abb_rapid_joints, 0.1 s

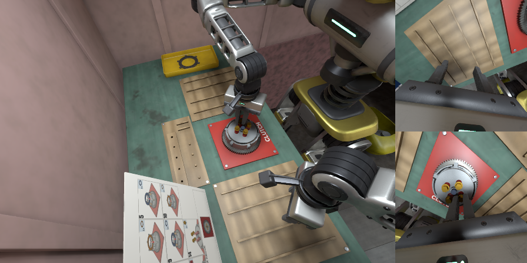R joints 93 18 -105 118 -94 76 -128, 311 -18 93, 0 0 -100, 75 -67 0, 11. L joints 106 75 -114 134 -93 81 -164, 309 273 127, 0 0 -100, -67 -74 0, 60. Torso joints 465. Base. Camera 505 312 599, -7 -54 -84, -96 26 -9
T_ROB_R: MoveAbsJ [92.7,18.0,-105.1,117.7,-94.3,76.3,-128.4], vmax, fine, tool0;
T_ROB_R: g_MoveTo 10.7;
T_ROB_L: MoveAbsJ [106.2,75.0,-114.2,134.0,-92.9,80.9,-163.6], vmax, fine, tool0;
T_ROB_L: g_MoveTo 59.7;
Set_torso [464.6];
Set_base [0.0,0.0,0.0];

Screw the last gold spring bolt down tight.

T_ROB_R: MoveAbsJ [92.7,18.0,-105.1,117.7,-94.4,76.4,-127.3], vmax, fine, tool0;
T_ROB_R: g_MoveTo 0.0;
Set_base [0.1,0.0,0.0];
